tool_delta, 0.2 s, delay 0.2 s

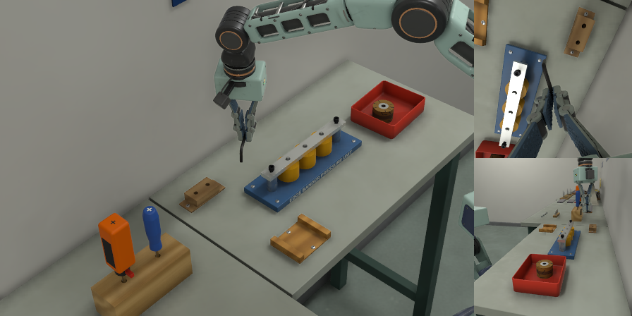R -26 1059 1326, 3 99 14, -98 0 20, 4. Base. Camera 1199, -3 65 76, 100 4 0

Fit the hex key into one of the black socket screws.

R493473496495501466496 B500500500
